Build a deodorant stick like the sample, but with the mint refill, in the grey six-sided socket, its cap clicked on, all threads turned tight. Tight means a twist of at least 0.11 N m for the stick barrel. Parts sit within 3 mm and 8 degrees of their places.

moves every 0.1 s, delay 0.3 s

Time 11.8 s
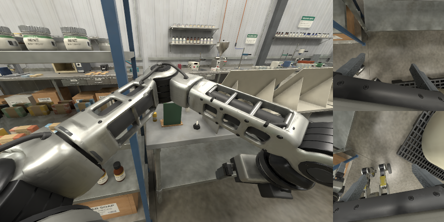C528 R608541258500600500580500439110e612505188 L551580297503591542600500491110e497520322

hold
hold
hold
B504500501
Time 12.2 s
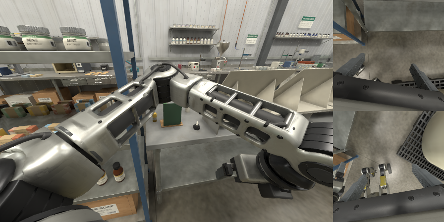C528 R608540258500600500580500439110e612505189 L552580297504591542600500491110e497520323

B513500503
B525500506
B537500508
B546500510
B553501512
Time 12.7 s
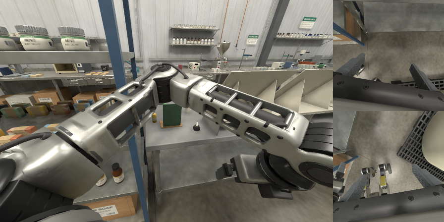C528 R608540258500600500580500439110e612505188 L552580297504591542600500491110e497520322

B559501513
B563501514
B565501515
B565501515
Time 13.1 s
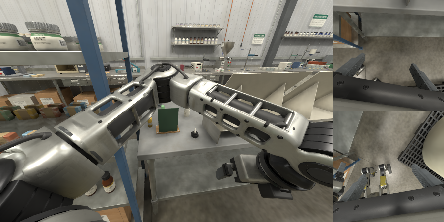C528 R608540258500600500580500439110e610505186 L552580297504591542600500491110e496520320

B563501514
B559501513
B553500512
B545500510
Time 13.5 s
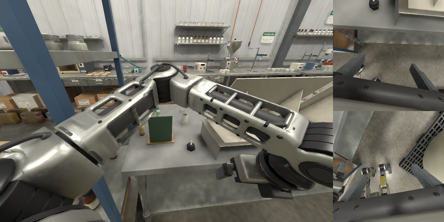C528 R608540258500600500580500439110e610505185 L552580297504591542600500491110e496520320

B536500508
B527500506
B516500504
hold
